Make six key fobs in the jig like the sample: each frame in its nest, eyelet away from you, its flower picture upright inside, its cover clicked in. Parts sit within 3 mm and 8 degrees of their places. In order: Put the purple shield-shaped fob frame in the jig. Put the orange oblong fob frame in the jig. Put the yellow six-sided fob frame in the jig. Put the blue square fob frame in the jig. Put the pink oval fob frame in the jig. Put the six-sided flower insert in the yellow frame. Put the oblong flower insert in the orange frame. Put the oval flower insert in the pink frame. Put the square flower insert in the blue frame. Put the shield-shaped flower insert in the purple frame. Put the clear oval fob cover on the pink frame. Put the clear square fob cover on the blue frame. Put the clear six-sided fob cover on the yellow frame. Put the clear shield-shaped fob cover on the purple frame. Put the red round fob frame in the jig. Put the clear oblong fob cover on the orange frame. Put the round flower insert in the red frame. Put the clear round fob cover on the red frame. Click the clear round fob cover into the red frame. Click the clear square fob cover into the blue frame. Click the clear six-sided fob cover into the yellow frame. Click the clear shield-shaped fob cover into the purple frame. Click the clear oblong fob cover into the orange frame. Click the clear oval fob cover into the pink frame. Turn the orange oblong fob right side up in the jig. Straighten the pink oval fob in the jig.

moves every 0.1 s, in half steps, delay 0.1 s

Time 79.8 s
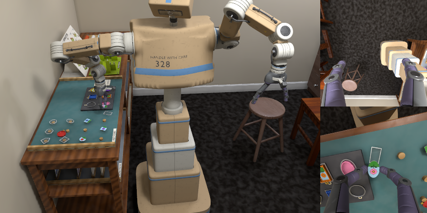C535 R409743612501600500486500401025t500479646i500521647e371643585 L619673518500600500401500489126t500575646i500426647e577579549

R492506570500476500500
R496514548500484500500
R499520528501490502500
R499514512i500498500
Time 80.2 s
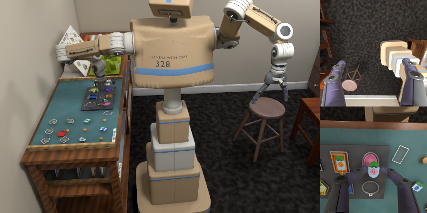C535 R406744627501600500505500400024t500480646i500521646e373649594 L619673518500600500401500489126t500575646i500426647e577579549

hold
hold
hold
hold
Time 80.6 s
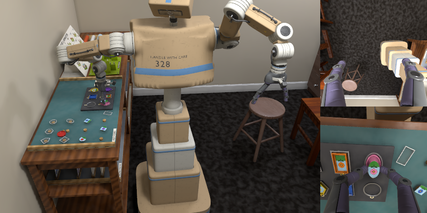C535 R406746628500600500506500400025t500480646i500521647e374651595 L619673518500600500401500489126t500575646i500426647e577579549

hold
R503498501
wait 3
R502502504
R506508506
R506508506
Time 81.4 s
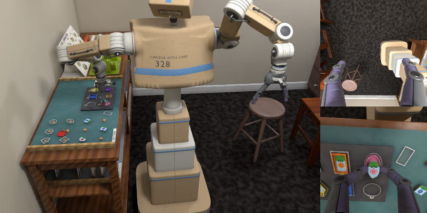C535 R406747628500600500506500400025t500480646i500521647e374651595 L619673518500600500401500489126t500575646i500426647e577579549

hold
R501500502
hold
hold
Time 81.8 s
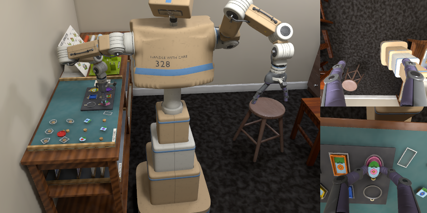C535 R407748629500600500506500400025t500480646i500521647e374652596 L619673518500600500401500489126t500575646i500426647e577579549

hold
Rt500501500i500499500
Rt500501500i500500501
Rt500498500i500502500
Rt500495500i500504500
Rt500491500i500508499
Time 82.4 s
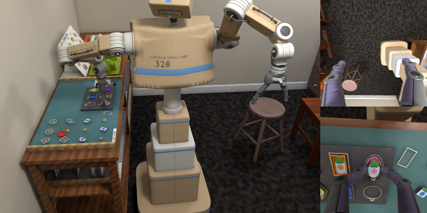C535 R407748629500600500506500400027t500479646i500522647e374652596 L619673518500600500401500489126t500575646i500426647e577579549

Rt500493500i500507499
Ri500504499
hold
R500488500
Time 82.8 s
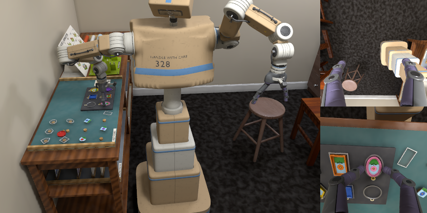C535 R407748629500600500506500400041t500471646i500529646e374652596 L619673518500600500401500489126t500575646i500426647e577579549

R497472495497502499500
R490464476497508499500
R477468449500518500500
R464478420500528500500
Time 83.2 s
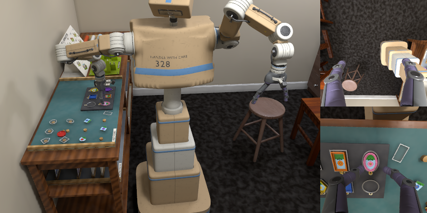C535 R405743625500600500502500400041t500471646i500528646e373648594 L619673518500600500401500489126t500575646i500426647e577579549

R454488397500534500500
R450496389499538498500
R451504390499538498500
R456510405500534500500
